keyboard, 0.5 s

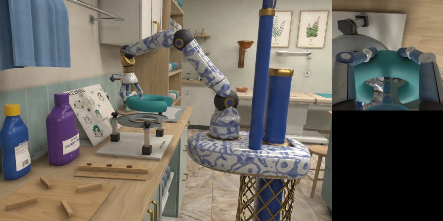R -186 241 1424, 4 100 1, 62 -4 78, 57, tips 0 -33 145, 26 17 145, -41 22 147. Base. Camera 452, 0 20 98, 100 -2 0

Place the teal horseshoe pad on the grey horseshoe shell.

> a23 f3 s82 x15
